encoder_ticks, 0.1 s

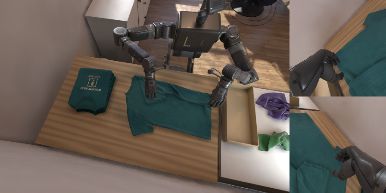R joints 116 67 -98 115 77 -66 41, 502 -270 164, 0 0 -100, 98 20 0, 36, tips 15 21 124, 21 72 125, 4 72 125, -13 73 122, -28 75 109. L joints 75 29 -45 110 51 -102 41, 521 107 172, 0 0 -100, -96 28 0, 35, tips 15 -22 124, 21 -72 125, 4 -71 125, -12 -72 121, -28 -75 109. Torso joints 209. Base. Camera 926 -271 1070, -40 -5 -92, -10 99 -1
3370,2810,930,3360,2927,1301,2511,36,15,21,124,21,72,125,4,72,125,-13,73,122,-28,75,109,2902,2382,1539,3305,2627,888,2514,35,15,-22,124,21,-72,125,4,-71,125,-12,-72,121,-28,-75,109,209,0,0,2048

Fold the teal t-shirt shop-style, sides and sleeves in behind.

3358,2788,933,3313,2937,1314,2481,31,15,23,124,21,71,125,4,71,125,-13,71,122,-28,73,109,2907,2379,1537,3267,2621,906,2491,32,15,-23,124,21,-73,125,4,-70,125,-12,-69,121,-28,-71,109,209,0,0,2048
